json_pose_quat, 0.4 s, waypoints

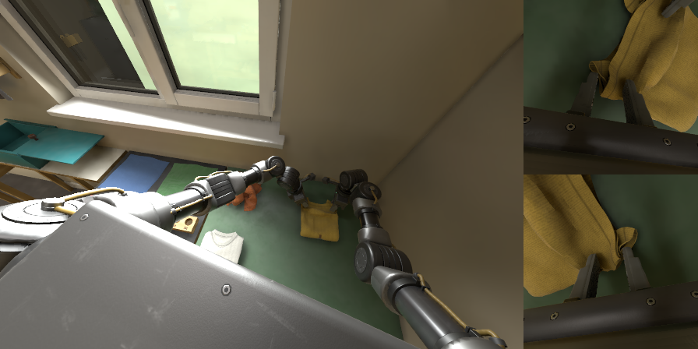R 594 -143 42, -4 2 -100, 100 -2 -4, 32. L 565 -12 46, 17 -45 -88, -86 -50 8, 34. Base. Head 22 53. Camera 118 28 786, 56 23 -80, 38 -93 0
{"right": {"position": [0.594, -0.143, 0.042], "rotation": [0.023, -0.713, -0.700, 0.006], "gripper": 0.032}, "left": {"position": [0.565, -0.012, 0.046], "rotation": [0.157, 0.844, -0.477, 0.190], "gripper": 0.034}, "base": [0.000, 0.000, 0.000], "head": [0.384, 0.925]}

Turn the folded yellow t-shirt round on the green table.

{"right": {"position": [0.605, -0.142, 0.049], "rotation": [0.085, -0.711, -0.698, 0.021], "gripper": 0.052}, "left": {"position": [0.574, -0.011, 0.051], "rotation": [0.186, 0.842, -0.475, 0.172], "gripper": 0.052}, "head": [0.382, 0.925]}
